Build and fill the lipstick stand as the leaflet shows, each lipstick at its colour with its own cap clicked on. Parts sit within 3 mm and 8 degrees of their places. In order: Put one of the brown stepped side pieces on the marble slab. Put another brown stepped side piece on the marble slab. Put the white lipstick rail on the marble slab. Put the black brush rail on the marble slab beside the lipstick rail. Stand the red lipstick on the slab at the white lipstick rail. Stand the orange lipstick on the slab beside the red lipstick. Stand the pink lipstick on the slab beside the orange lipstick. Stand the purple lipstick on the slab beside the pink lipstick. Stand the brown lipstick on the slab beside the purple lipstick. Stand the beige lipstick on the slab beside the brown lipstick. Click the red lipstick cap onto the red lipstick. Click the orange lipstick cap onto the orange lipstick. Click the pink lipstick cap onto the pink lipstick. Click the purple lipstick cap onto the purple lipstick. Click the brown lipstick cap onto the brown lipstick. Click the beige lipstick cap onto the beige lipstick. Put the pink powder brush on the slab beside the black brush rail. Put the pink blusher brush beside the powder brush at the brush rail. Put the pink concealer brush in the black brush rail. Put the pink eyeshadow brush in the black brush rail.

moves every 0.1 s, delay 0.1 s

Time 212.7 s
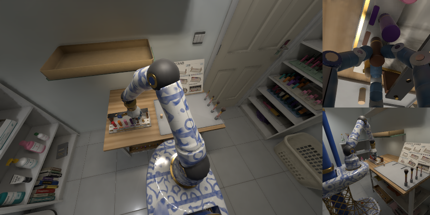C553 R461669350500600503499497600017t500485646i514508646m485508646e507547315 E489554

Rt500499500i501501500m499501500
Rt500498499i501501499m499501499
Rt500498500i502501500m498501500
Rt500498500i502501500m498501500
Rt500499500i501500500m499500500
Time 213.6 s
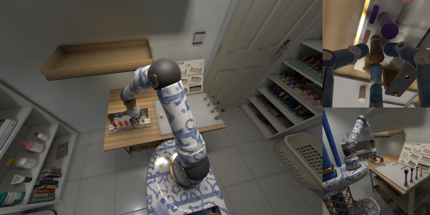C553 R464664351500600503499497600030t500477646i520511647m480511647e509545314 E489554

R533483511
R543492515
R548498517499500499500
R550500518
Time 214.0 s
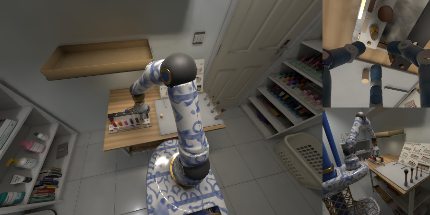C553 R479660356500600502499498600035t500474646i522513647m478513647e519541312 E489554

R550504517499500500500
R549508517499500500500
R544515515
R536522513499501499500
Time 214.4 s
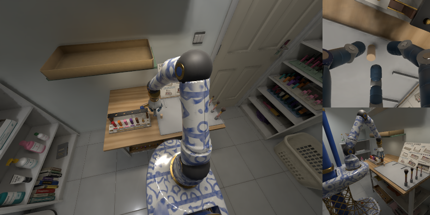C553 R500664363500600501498499600035t500474646i522513647m477513647e528541315 E489554

R524524508
R513523505500500500500
R505517501
R502509500
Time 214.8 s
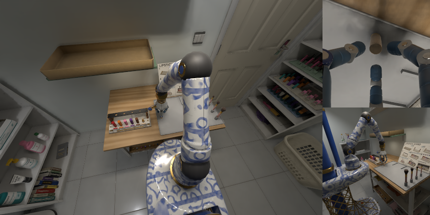C553 R507673365500600500499500600035t500474646i522513647m477513647e530546321 E489554

R500503500
hold
hold
R500501500i499499500m501500500
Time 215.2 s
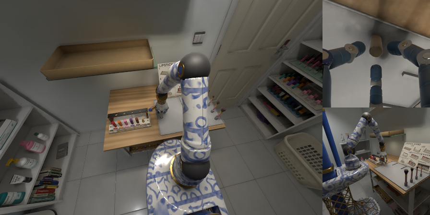C553 R507674365500600500499500600035t500474646i522513647m477513647e530546322 E489554

R501507500t500505500i495497500m505497500
R501513500
R500513500t500505500i495497500m505497500
R500508499t500505500i495497500m505497500
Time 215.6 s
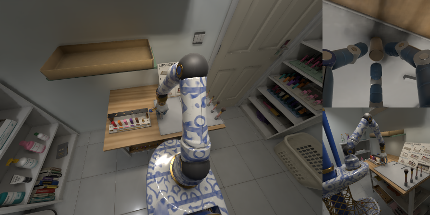C553 R507679365500600500499500600025t500479646i518510647m482510647e529549324 E489554

R501503500t500505500i495497500m505497500
R500501500t500505500i495497499m505497499
Rt500503500i499499499
Rt500507497i490494495m510495495
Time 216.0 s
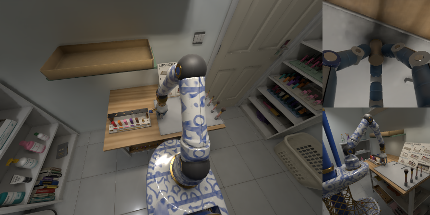C553 R507680365500600500499500600018t500483647i515508647m485508647e529549325 E489554

Rt500513493i481489489m518490489
Rt500519489i475486483m524486483
Rm523486484
hold
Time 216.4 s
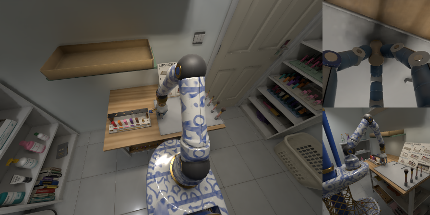C553 R507680365500600500499500600014t500485646i513507646m487508646e529549325 E489554

R500498500t500517491m522486485
R500491500
R499482499
R494471497
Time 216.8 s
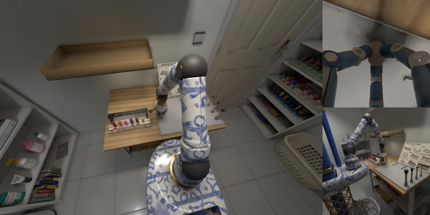C553 R507674364500600500499500600014t500485646i513507646m487508646e529547323 E489554

R487463495
R475462490e498484477
R464467487
R457476484
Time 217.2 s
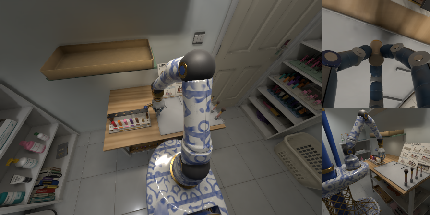C553 R497660361500600501499499600014t500485646i513507646m487508646e528540313 E489554

R453484482
R455492483
R459497485
R468502488
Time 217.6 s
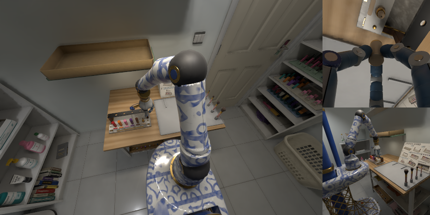C553 R476656353501600500499500600014t500485646i513507646m487508646e520539310 E489554

R479505491
R490505496t500517490i476488484
R497503499
R500502500500500501500
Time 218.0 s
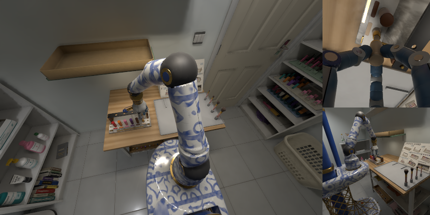C553 R472658352500600500499500600014t500485646i513507646m487508646e517541311 E489554

hold
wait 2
R500500500
R499502499501500500500
R498504499
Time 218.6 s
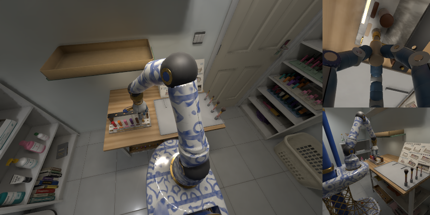C553 R472658352500600501499499600014t500485645i513507646m487508646e517541311 E489554

R499504499
R500505500
R500505500
R500505500
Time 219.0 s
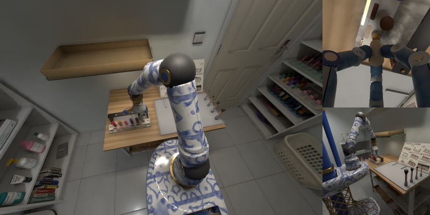C553 R472661352500600501499499600014t500485645i513507646m487508646e516542312 E489554

R500505500
R500505500m521485486
R500505500
R500505500
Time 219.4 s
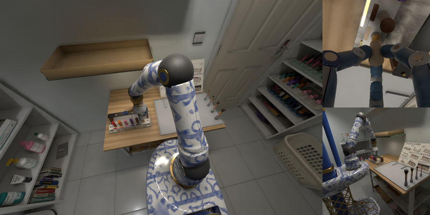C553 R472663352500600501499499600014t500485645i513507646m487507646e515543313 E489554

R500505500
R500505500
R501505500
R501506500
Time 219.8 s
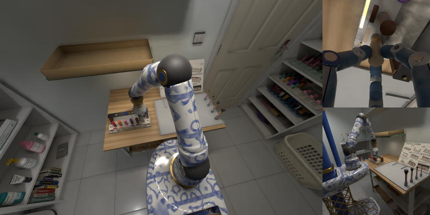C553 R472665352500600501499499600014t500485645i513508646m486507646e514544314 E489554

R500506500m523486485
R500505500
R500505500
R500505500
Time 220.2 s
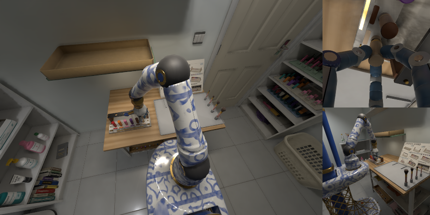C553 R472667352500600501499499600014t500485645i513508646m486507646e513545315 E489554

R500505500
R500505500
R500505499
R500507499
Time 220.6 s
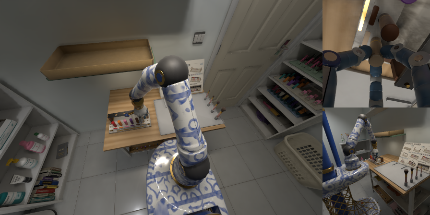C553 R471669352500600501499499600014t500485645i512508646m486507646e512545316 E489554

R500508500
R500500500
Ri477486485m523487485
R500501500500500500500
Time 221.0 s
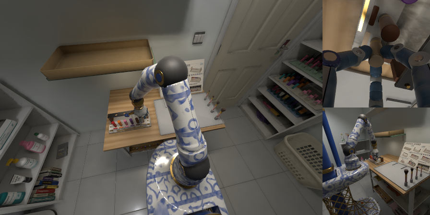C553 R472669352500600501499499600014t500485645i512508646m486507646e513545316 E489554

hold
hold
hold
R500500500
hold
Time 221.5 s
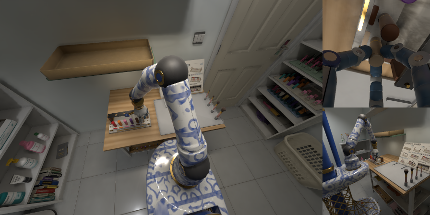C553 R472669352500600502499498600014t500485645i513508646m487508646e513545316 E489554

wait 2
Rt500513493i480489488m519489488
Rt500505498i492496496m508495496
Rt500499500i501500500m499500500
Rt500499500i501501500m499501500
